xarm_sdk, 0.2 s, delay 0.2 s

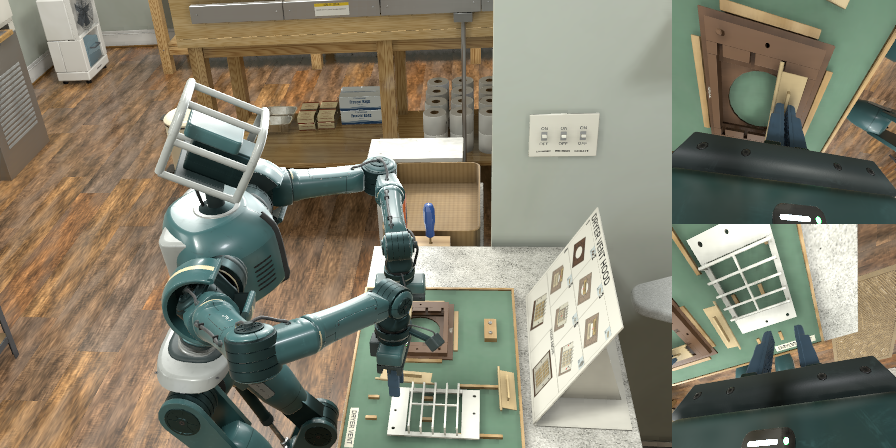R 418 -262 137, -1 -1 -100, -12 -99 1, 29. L 408 40 52, 0 1 -100, -100 0 0, 3. Base. Camera 558 -1447 1267, -16 83 -53, 99 13 -9
right.set_servo_cartesian([418.2, -261.5, 136.6, 179.4, 0.6, -6.8])
right.set_gripper_position(227)
left.set_servo_cartesian([408.0, 39.5, 51.7, -179.9, 0.5, -89.9])
left.set_gripper_position(23)
base.move(0.0, 0.0, 0.0)

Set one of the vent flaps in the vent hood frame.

right.set_servo_cartesian([418.2, -261.6, 136.5, 179.4, 0.6, -6.8])
left.set_servo_cartesian([407.3, 43.3, 44.2, -179.9, 0.5, -90.4])
left.set_gripper_position(1)
base.move(-0.1, 0.1, 0.0)
